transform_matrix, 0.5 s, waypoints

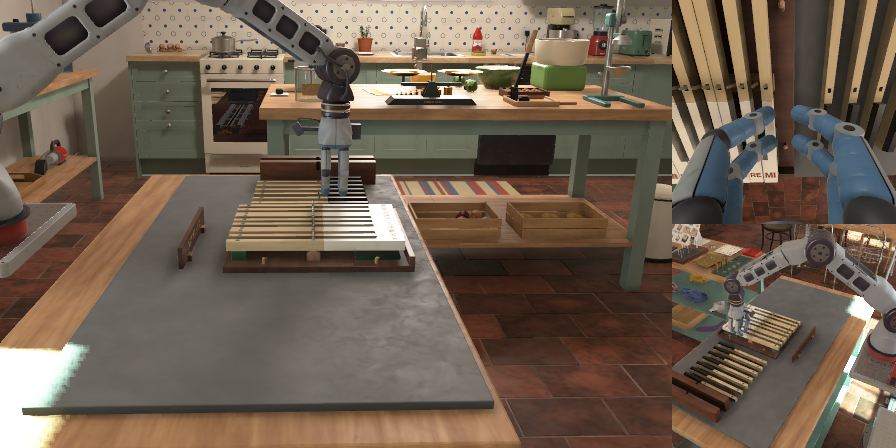R 914 240 914, -2 0 -100, 0 100 0, 16, tips 18 -16 147, 18 16 147, -18 16 146, -18 -16 147. Base. Camera 866 -1159 1286, 4 95 -31, 100 -4 1
matrix: -1.000 0.001 -0.016 0.914 0.001 1.000 0.001 0.240 0.016 0.001 -1.000 0.914; gripper: 0.016; thumb: 0.018 -0.016 0.147; index: 0.018 0.016 0.147; middle: -0.018 0.016 0.146; ring: -0.018 -0.016 0.147
base: 0.000 0.000 0.000

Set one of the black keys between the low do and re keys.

matrix: -1.000 0.013 -0.005 0.933 0.013 1.000 -0.004 0.308 0.005 -0.004 -1.000 0.900; index: 0.018 0.015 0.147; ring: -0.018 -0.016 0.146
